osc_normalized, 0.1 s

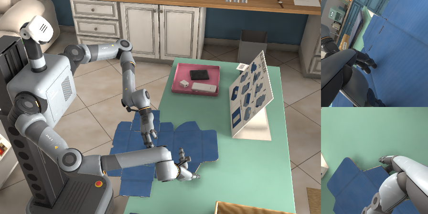R 733 -99 862, -8 97 -21, 50 -15 -85, 96, tips 17 -11 122, 32 134 106, 6 105 124, -13 40 67. L 535 45 799, 40 0 -92, -17 98 -7, 76, tips 10 -1 123, 28 -94 124, 6 -93 125, -13 -40 63. Base. Camera 880 -1078 1985, -20 74 -64, 97 24 -2

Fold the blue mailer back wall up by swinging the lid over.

[-0.018, 0.031, 0.013, -0.012, -0.026, 0.029, -1.00, 0.000, 0.000, 0.000, 0.000, 0.000, 0.000, 0.000, 0.000, 0.000, 0.000, 0.000, 0.000, 0.000, 0.000, 0.000, 0.000, 0.000, 0.000, -0.57, 0.000, -0.006, 0.000, 0.000, 0.000, 0.000, 0.000, 0.000, 0.000, 0.000, 0.000, 0.000, 0.000, 0.000, 0.000]
